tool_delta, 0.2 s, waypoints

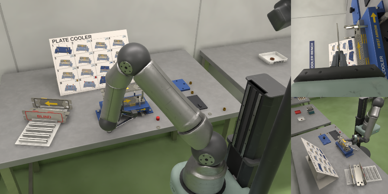R -94 722 1077, 19 2 98, 0 100 -2, 2. Camera 856, 1 57 82, 100 -2 0

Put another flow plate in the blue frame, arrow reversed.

R502515500501501501498
